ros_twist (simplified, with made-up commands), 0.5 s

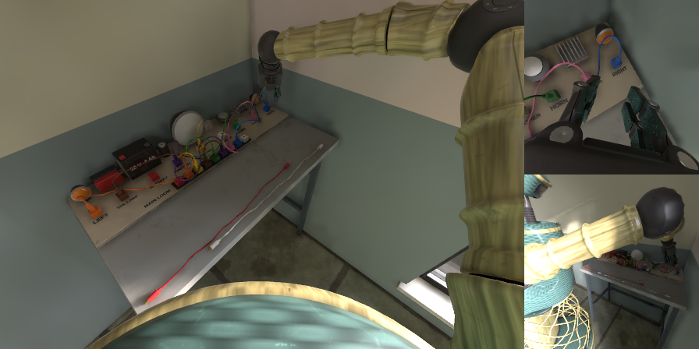R 951 4 142, 45 4 -89, 9 -100 0, 49. Base. Camera 129 2 567, 68 2 -73, 3 -100 0

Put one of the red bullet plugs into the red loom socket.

twist: {linear: {x: -0.218, y: 0.078, z: 0.000}, angular: {x: -0.01, y: 0.42, z: -0.22}}
gripper: {position: 0.054}
cmd_vel: {linear: {x: 0.000, y: 0.000}, angular: {z: 0.000}}
